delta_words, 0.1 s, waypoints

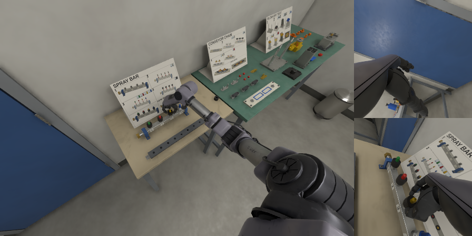R -43 715 529, 1 100 1, -98 1 19, 19, tips 15 23 124, 23 70 126, 5 43 74, -11 40 65, -27 38 59. L -500 726 -164, -66 72 -18, 66 45 -61, 96, tips 15 12 123, 26 -105 124, 5 -106 125, -16 -106 122, -40 -102 103. Base. Head -53 56. Camera 1655, 0 83 56, 100 0 0

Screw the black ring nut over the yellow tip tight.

R left 1 up 2 away 1 ccw 25t500499500i500500500m500500500r500500501l500500500 L left 1 B500500501
